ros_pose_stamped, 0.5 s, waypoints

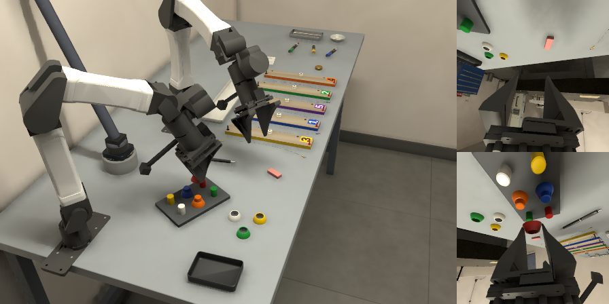R 285 -71 86, 30 32 -90, -80 60 -5, 33. L 391 92 128, 50 -34 -80, 57 82 1, 52. Camera 698 -885 809, -30 76 -58, 94 35 -3
right_pose: {position: {x: 0.2850, y: -0.0712, z: 0.0864}, orientation: {x: -0.440, y: 0.870, z: 0.078, w: 0.211}}
right_gripper: {position: 0.0334}
left_pose: {position: {x: 0.3906, y: 0.0920, z: 0.1285}, orientation: {x: 0.283, y: 0.905, z: -0.092, w: 0.303}}
left_gripper: {position: 0.0518}

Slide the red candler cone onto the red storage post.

right_pose: {position: {x: 0.2722, y: -0.0380, z: 0.0725}, orientation: {x: -0.319, y: 0.909, z: 0.090, w: 0.255}}
right_gripper: {position: 0.0297}
left_pose: {position: {x: 0.3955, y: 0.1133, z: 0.1318}, orientation: {x: 0.244, y: 0.914, z: -0.079, w: 0.314}}
